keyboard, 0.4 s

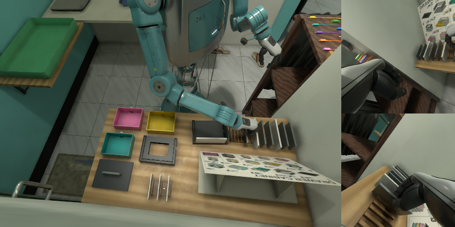R 320 814 338, 21 98 -2, 97 -21 -10, 2, tips 15 38 124, 21 55 125, 5 55 126. L 414 650 610, 10 99 -2, -80 9 59, 16, tips 15 -31 124, 21 -62 125, 4 -62 125. Base. Camera 878, -5 88 48, 100 6 0

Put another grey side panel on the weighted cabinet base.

R> a12 r43 w1 x2
